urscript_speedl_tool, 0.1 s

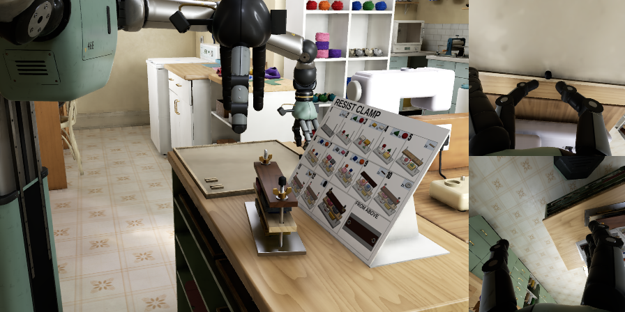R 10 118 625, 0 100 0, 5 0 100, 126, tips 0 -75 145, 23 74 147, 0 74 147, -23 74 147. L 229 398 1488, 0 100 -2, -33 1 94, 27, tips 0 24 145, 23 -102 129, 0 -21 147, -23 -103 129. Base. Camera 461, 0 28 96, 100 0 0

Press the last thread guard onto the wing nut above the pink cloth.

speedl(in_tool([-0.002, -0.006, 0.003, 0.00, 0.00, 0.00]), a=5) # right
rq_move(0) # right
set_thumb([0.000, 0.000, 0.000]) # right
set_index([0.000, 0.000, 0.000]) # right
set_middle([0.000, 0.000, 0.000]) # right
set_ring([0.000, 0.000, 0.000]) # right
speedl(in_tool([-0.001, 0.001, 0.030, 0.00, 0.00, 0.00]), a=5) # left
rq_move(199) # left
set_thumb([0.000, 0.000, 0.000]) # left
set_index([0.000, 0.000, 0.000]) # left
set_middle([0.000, 0.000, 0.000]) # left
set_ring([0.000, 0.000, 0.000]) # left
set_base([0.000, 0.000, 0.00])
